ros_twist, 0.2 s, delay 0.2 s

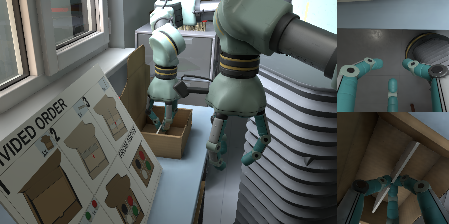R 462 -162 765, 2 -3 -100, -83 56 -3, 1, tips 0 -11 146, 7 3 146, -6 3 146. L 480 219 890, 0 0 -100, -3 -100 0, 40, tips 0 28 147, 24 -14 147, -24 -14 147. Base. Camera 768 657 1199, -33 -85 -41, -93 36 2

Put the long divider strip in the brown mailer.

right_twist: {linear: {x: 0.000, y: 0.000, z: 0.000}, angular: {x: 0.00, y: 0.00, z: 0.00}}
right_gripper: {position: 0.000}
right_thumb: {thumb_x: 0.000, thumb_y: 0.000, thumb_z: 0.000}
right_index: {index_x: 0.000, index_y: 0.000, index_z: 0.000}
right_middle: {middle_x: 0.000, middle_y: 0.000, middle_z: 0.000}
left_twist: {linear: {x: 0.000, y: 0.000, z: 0.000}, angular: {x: 0.00, y: 0.00, z: 0.00}}
left_gripper: {position: 0.040}
left_thumb: {thumb_x: 0.000, thumb_y: 0.000, thumb_z: 0.000}
left_index: {index_x: 0.000, index_y: 0.000, index_z: 0.000}
left_middle: {middle_x: 0.000, middle_y: 0.000, middle_z: 0.000}
cmd_vel: {linear: {x: 0.000, y: 0.000}, angular: {z: 0.00}}
